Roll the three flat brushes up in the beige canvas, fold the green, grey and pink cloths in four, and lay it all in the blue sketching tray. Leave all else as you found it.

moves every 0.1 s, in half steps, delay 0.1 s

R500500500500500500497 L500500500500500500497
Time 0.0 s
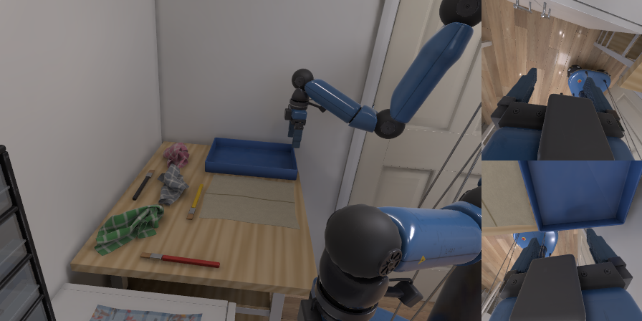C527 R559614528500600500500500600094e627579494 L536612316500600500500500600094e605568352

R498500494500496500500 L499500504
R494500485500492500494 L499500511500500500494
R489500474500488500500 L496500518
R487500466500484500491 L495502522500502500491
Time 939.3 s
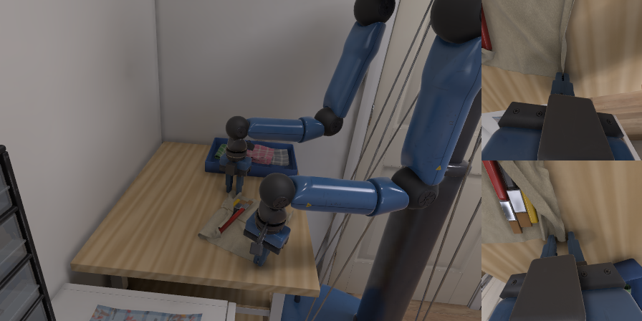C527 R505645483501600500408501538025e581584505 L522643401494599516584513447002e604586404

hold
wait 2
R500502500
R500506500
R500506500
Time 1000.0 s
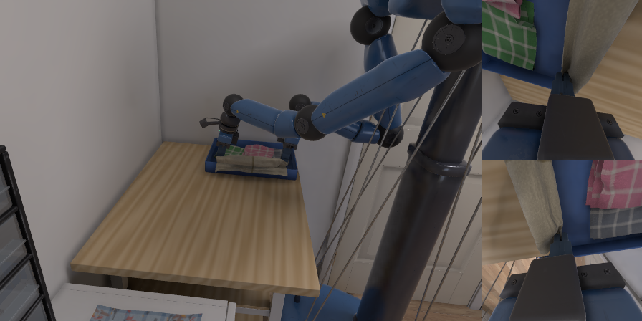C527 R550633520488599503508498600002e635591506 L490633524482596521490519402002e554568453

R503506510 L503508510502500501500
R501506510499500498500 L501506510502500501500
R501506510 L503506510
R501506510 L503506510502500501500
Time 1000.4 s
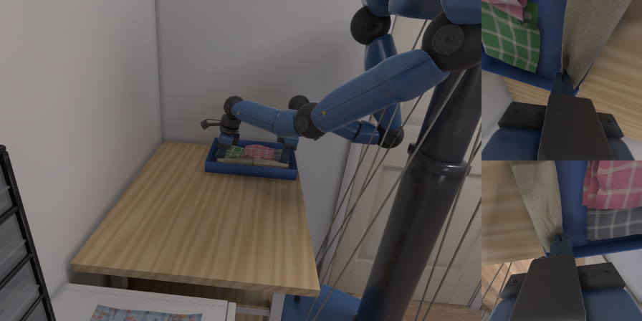C527 R551634522489599503508498600002e634591504 L490635527481596522490521403002e554567454

R503506510 L503506510
R502506508 L503506510501502502500
R502504508499500498500 L500504508501502504500
R502504508 L500506508503500503500
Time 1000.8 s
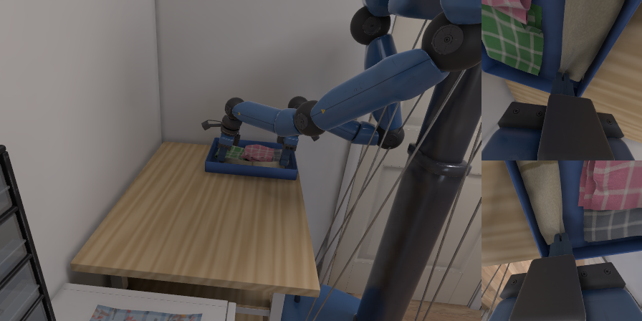C527 R551636524489599503508498600002e634591502 L491636529480595523489521403002e554566456

R500506508 L500506508
R500506508 L502504508
R502504508499502498500 L502504506502500501500
R502504508 L502504506
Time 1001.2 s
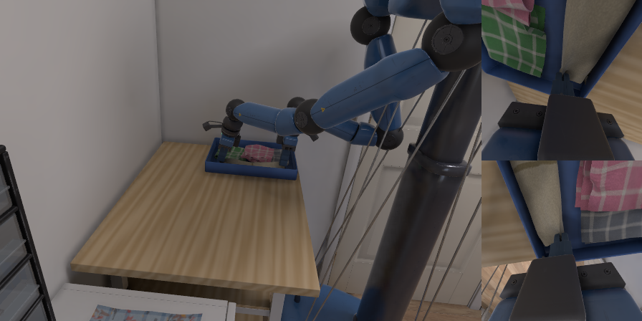C527 R551637526490599502508498600002e633592501 L491637531478595524489523403002e554565457

R500504508499500498500 L502504508
R500504506 L500502508502500501500
R501504504 L500504506
R501504504 L501504504
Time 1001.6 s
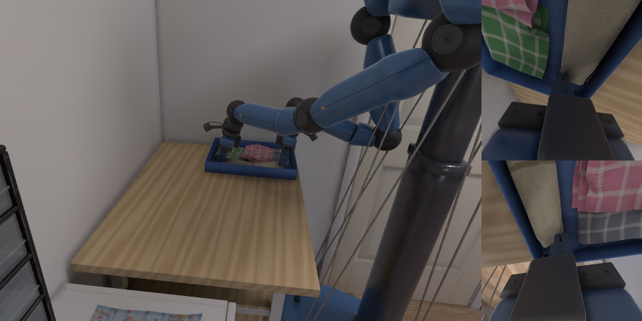C527 R551638527491600502508499600002e631592500 L491638532478594526489524404002e554564457

L501504502
R501504502 L500504500501500502500
R500504500 L500504500
R502504499
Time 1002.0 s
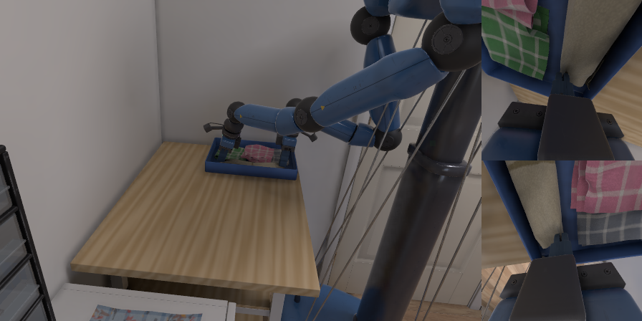C527 R551639528491600502508499600002e631592500 L491639532477594526489524404002e554564458

L500504500502500501500
R500502500
hold
hold
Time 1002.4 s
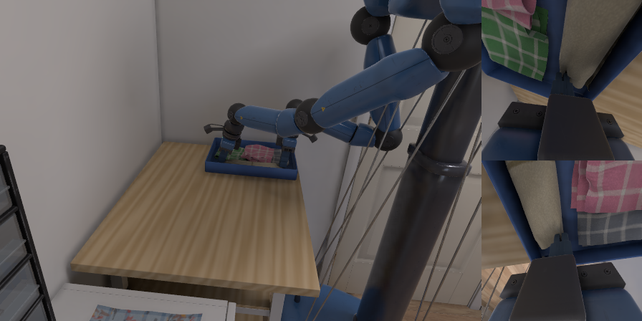C527 R552640528491600502508499600002e631592500 L491640533476593527489525404002e555565457

hold
hold
hold
R500500500499500498510 L500500500500500500510
